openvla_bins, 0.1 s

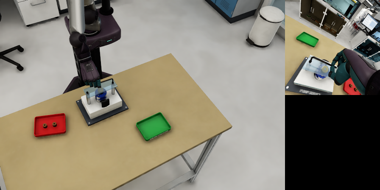R -216 -46 1362, 9 62 78, 37 71 -60, 0, tips 18 38 105, 19 52 107, 7 45 63, -10 43 56, -22 42 51. Base. Camera 1255, 5 -60 -80

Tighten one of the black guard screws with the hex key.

128 127 128 129 131 129 1 128 128 128 128 128 128 128 128 128 128 128 128 128 128 128 128 128 128
